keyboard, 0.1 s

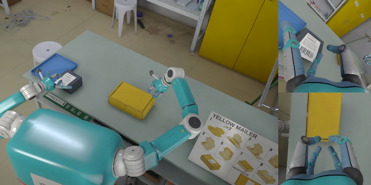R 174 1101 1025, -43 88 20, 87 34 36, 30, tips 0 -22 123, 22 0 123, 0 22 123, -22 0 123. L -362 1128 1113, 58 25 78, 16 -97 20, 20, tips 0 17 123, 92 0 112, 0 -17 123, -96 0 108. Base. Camera 2072, 6 73 68, 100 -9 0

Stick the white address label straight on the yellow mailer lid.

R> w1 x1 L> d1 w1 B -1 0 1.1
